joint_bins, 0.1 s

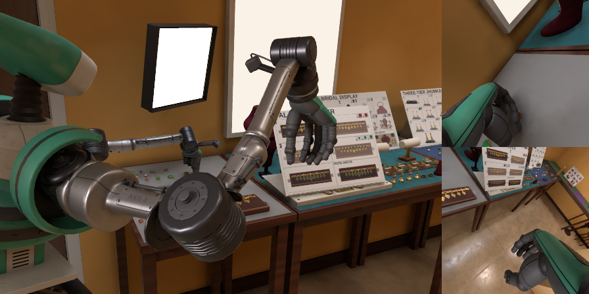R joints 126 85 -78 100 -88 102 -166, 419 -442 338, -19 0 -98, 98 0 -19, 36, tips 15 21 124, 21 72 125, 4 72 125, -12 73 122, -27 75 109. L joints 74 14 -53 44 14 -75 69, 734 234 12, 5 5 -100, -74 -67 -7, 0, tips 17 -40 106, 19 -52 107, 6 -45 64, -10 -42 57, -22 -41 51. Torso joints 220. Base. Camera -219 -862 600, 67 67 -31, 71 -70 2

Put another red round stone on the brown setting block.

128 128 128 128 128 128 128 96 128 128 128 128 128 128 128 128 128 128 128 128 128 128 128 128 128 128 128 128 128 128 29 128 130 128 127 125 128 128 128 130 128 128 130 128 128 129 128 128 128 128
